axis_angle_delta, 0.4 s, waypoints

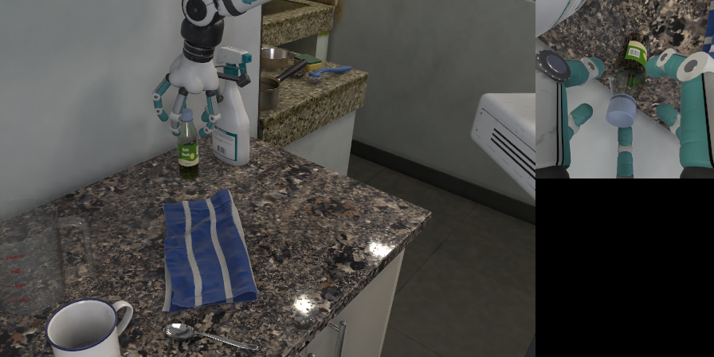R 459 679 140, 16 18 -97, -53 85 7, 75, tips 0 -45 147, 43 -14 147, 27 37 147, -27 37 146, -44 -14 146. Camera -525 635 583, 85 -12 -51, -11 -99 4

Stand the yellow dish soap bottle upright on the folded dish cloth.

position: 0.0 0.0 -4.1; rotation: 0.85 -0.52 -0.08 0.1; gripper: 7.5; thumb: 0.0 0.0 0.0; index: 0.0 0.0 0.0; middle: 0.0 0.0 0.0; ring: 0.0 0.0 0.0; little: 0.0 0.0 0.0
